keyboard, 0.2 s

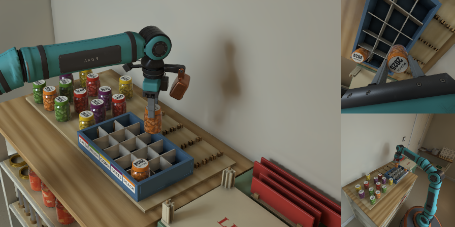R -34 744 1226, 0 100 0, 14 0 99, 49. Camera 946, 2 53 85, 100 -3 0

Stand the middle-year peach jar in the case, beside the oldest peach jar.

> d8 f1 s47 q1 x10
